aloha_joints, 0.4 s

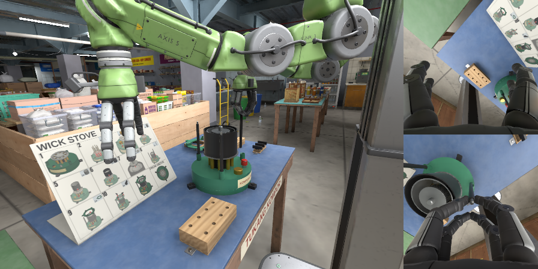R joints -32 -53 86 83 115 153 -83, 318 -50 1039, 1 -1 -100, -64 -77 0, 4, tips 19 -8 145, 18 12 146, -18 3 146, -18 -6 146. L joints 42 -20 88 44 121 146 -148, 384 472 1057, 0 0 -100, 68 -73 0, 126, tips 18 83 141, 18 -82 142, -18 -82 142, -18 83 142. Torso joints 831. Base. Camera 39 728 1186, 51 -81 -28, -85 -52 -4
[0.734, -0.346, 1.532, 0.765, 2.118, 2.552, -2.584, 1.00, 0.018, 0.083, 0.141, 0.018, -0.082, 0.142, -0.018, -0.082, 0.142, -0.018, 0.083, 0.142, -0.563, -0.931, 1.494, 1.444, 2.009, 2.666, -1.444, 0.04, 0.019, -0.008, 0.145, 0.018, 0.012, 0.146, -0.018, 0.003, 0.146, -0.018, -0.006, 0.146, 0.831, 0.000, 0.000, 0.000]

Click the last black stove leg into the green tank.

[0.734, -0.347, 1.532, 0.767, 2.120, 2.551, -2.584, 1.00, 0.018, 0.083, 0.141, 0.018, -0.083, 0.142, -0.018, -0.082, 0.142, -0.018, 0.083, 0.142, -0.582, -0.917, 1.430, 1.478, 2.046, 2.638, -1.414, 0.00, 0.019, 0.013, 0.133, 0.018, -0.021, 0.127, -0.018, -0.029, 0.123, -0.018, 0.026, 0.125, 0.832, 0.000, 0.000, 0.000]
